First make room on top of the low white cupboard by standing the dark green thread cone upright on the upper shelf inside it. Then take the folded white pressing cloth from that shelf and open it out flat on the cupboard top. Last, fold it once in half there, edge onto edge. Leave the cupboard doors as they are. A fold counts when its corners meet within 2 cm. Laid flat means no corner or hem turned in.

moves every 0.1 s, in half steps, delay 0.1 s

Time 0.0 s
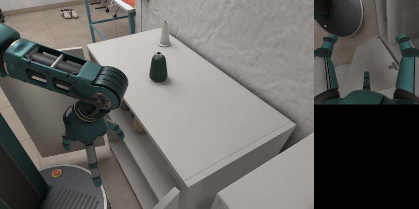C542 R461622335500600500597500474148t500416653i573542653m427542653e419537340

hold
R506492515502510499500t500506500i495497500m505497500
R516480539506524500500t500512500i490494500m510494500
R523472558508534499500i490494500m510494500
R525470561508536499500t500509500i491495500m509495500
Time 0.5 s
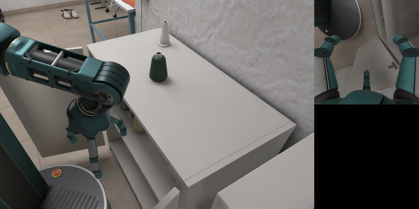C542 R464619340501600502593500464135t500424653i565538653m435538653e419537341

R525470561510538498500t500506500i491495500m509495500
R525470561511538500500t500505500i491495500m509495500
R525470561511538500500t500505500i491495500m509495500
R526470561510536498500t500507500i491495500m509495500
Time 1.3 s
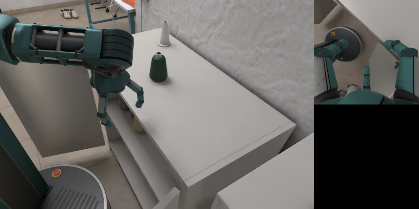C542 R475607366507599513561506421098t500442653i549528653m451528653e417538344

R524470559510536498500t500498500i498499500m502499500
R524472559510536498500t500502499
R525472561510538498500
R525470561510538498500t500503500
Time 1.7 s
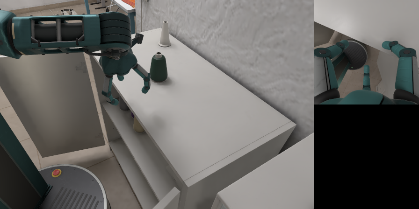C542 R480600379512598517538511408091t500443652i546526653m454526653e415538345

R525470561510538498500
R525470561510536498500
R524470559510536498500
R524470559510536498500
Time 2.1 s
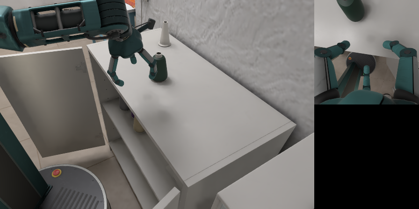C542 R486594392517597519512517402091t500445653i546527653m454527653e414538347

R525470561510538498500
R525470563510538498500
R525470561510538498500
R524470559510536498500
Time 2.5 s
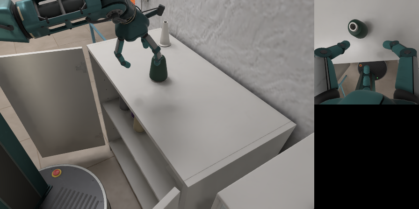C542 R491588405524595520486524404091t500445653i546527653m453527653e414538350

R518478545508528499500
R509488522
hold
R499500498
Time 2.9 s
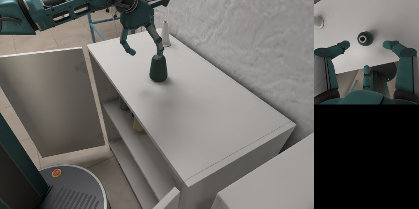C542 R495584413527594520471528409091t500445653i546527653m453527653e416538353

hold
hold
R509526507t500503500i497498500m503498500
R519554514t500505500i496498500m504498500
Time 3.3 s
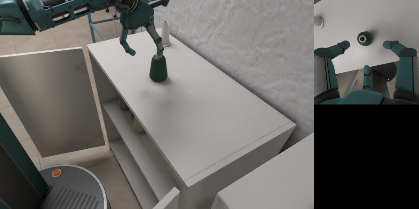C542 R495586413528594520471528408091t500446653i546527653m454527653e416537353

R524566516
R526566516t500505500i496498500m504498500
R526564516499500498500t500503500i496498500m504498500
R524564516t500513498i484491497m516491497
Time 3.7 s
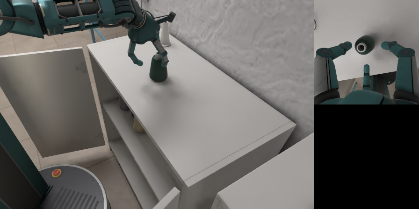C542 R500598416527594520471528408081t500451653i542524653m458524653e421536356

R522564517t500502500i497498500m503498500
R521560515i502501500m499501500
R513538510
R505514502m496503500
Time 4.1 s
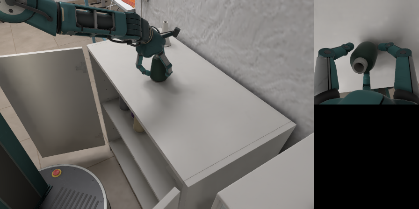C542 R505611419528594520471528408073t500454653i539522652m462522652e433531363

Rm498501500
hold
hold
hold
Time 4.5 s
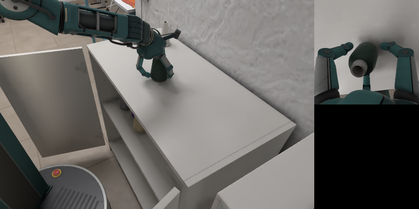C542 R504611419528594520471528408076t500454653i540523652m460523652e433531363

Rt500505500i496498500m504498500
hold
Rt500505500i496498500m504498500
Rt500506500i496498500m504498500
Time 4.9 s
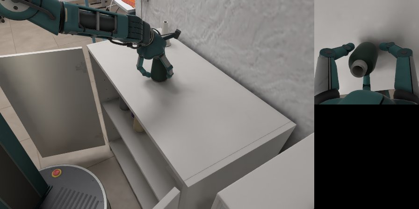C542 R505611419528594520471528408069t500458653i537522652m462522652e433531363

Rt500506500i496498500m504498500
Rt500506500i496498500m504498500
Rt500500499i496498500m500500501
Ri496498500m499500500
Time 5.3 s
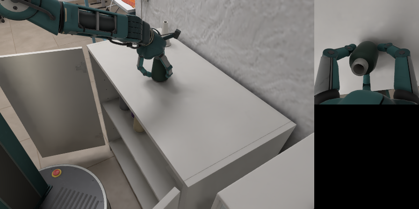C542 R504611419528594520471528408061t500463653i534519652m465520653e433531363

Ri496498500
Ri499499500
Rt500506499i493496498m509495498
Rt500513497i485492495m518490495
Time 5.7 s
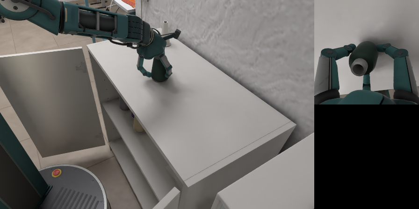C542 R504611419528594520471528408060t500462652i531518652m465520653e433531363

Rt500518495i479488491m523487492
hold
hold
Ri481489492
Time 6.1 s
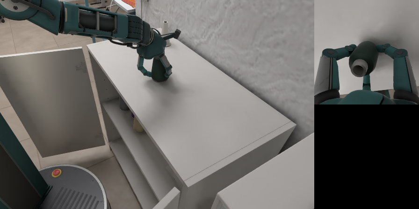C542 R505611419528594520471528408056t500464652i529517652m466519652e433531363

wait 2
R493464499
R481430495500498500500
R455432484499490498500
R427456473497478497500
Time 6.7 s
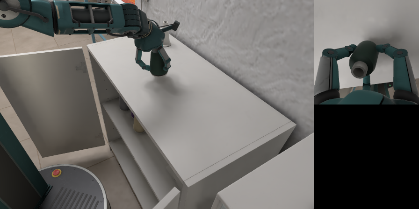C542 R500601418528594520474528407055t500464652i529517652m467519652e424535358

R409476467497472497500
R408484468496470495500
R406490469497472497500
R406490469497472497500
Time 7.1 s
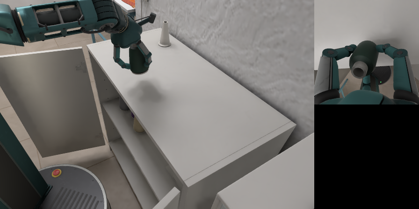C542 R483597412527594523492525404055t500464652i529517652m467519652e412538351

R403490468497472497500
R403490468497472497500
R403490468497472497500
R405490467497474497500
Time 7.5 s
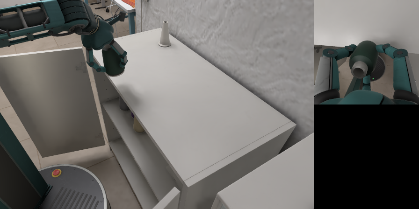C542 R460595405524594526514523404055t500464652i529517652m467519652e393539340

R405490467495474498500
R410490469495474498500
R441494481497482499500
R477498492
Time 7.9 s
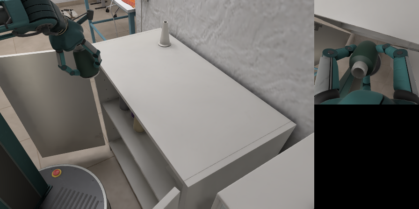C542 R444593399522594526530519407055t500464652i529517652m467519652e382537333

Ri482488492m520490493
Ri482488492m520490493
Ri482488493m520490493
Ri482488493m520490493
